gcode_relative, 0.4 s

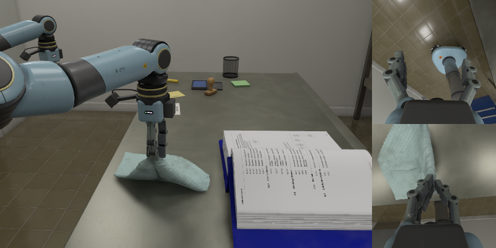R 356 -468 101, 1 0 -100, -85 -53 -1, 3. L 500 241 92, 0 0 -100, 0 -100 0, 104. Camera -109 -965 478, 69 60 -40, 65 -76 0

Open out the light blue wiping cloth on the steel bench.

T1 G91 G1 X-31.3 Y-18.1 Z-33.6 A7.7 B-11.8 C-0.8 S5.3
T2 G91 G1 X-0.2 Y0.4 Z0.1
